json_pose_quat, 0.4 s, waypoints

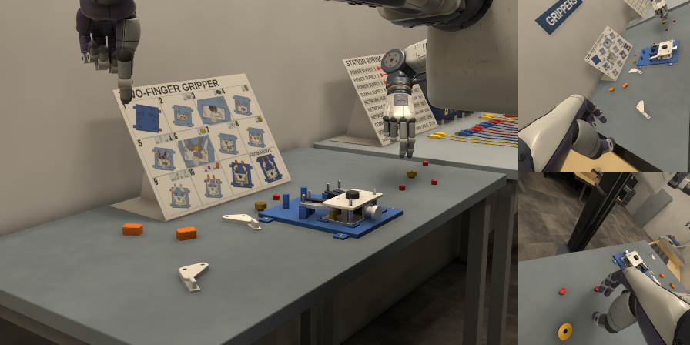R 467 -400 884, 0 1 -100, -58 81 1, 36, tips 15 21 125, 24 72 126, 6 72 126, -10 41 66, -22 39 60. L 338 502 1129, 0 -1 -100, -82 58 0, 17, tips 15 -25 124, 15 -70 126, 7 -44 74, -10 -40 66, -22 -39 59. Base. Camera -401 1024 1233, 67 -70 -24, -72 -69 -2
{"right": {"position": [0.467, -0.400, 0.884], "rotation": [0.000, 0.305, -0.952, -0.003], "gripper": 0.036, "thumb": [0.015, 0.021, 0.125], "index": [0.024, 0.072, 0.126], "middle": [0.006, 0.072, 0.126], "ring": [-0.010, 0.041, 0.066], "little": [-0.022, 0.039, 0.060]}, "left": {"position": [0.338, 0.502, 1.129], "rotation": [0.002, 0.461, -0.888, 0.003], "gripper": 0.017, "thumb": [0.015, -0.025, 0.124], "index": [0.015, -0.070, 0.126], "middle": [0.007, -0.044, 0.074], "ring": [-0.010, -0.040, 0.066], "little": [-0.022, -0.039, 0.059]}, "base": [0.000, 0.000, 0.000]}

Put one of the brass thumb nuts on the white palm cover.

{"right": {"position": [0.483, -0.460, 0.854], "rotation": [-0.002, 0.301, -0.954, 0.001], "middle": [0.006, 0.073, 0.126], "ring": [-0.010, 0.041, 0.065], "little": [-0.021, 0.039, 0.060]}, "left": {"middle": [0.006, -0.044, 0.074], "little": [-0.021, -0.040, 0.059]}}
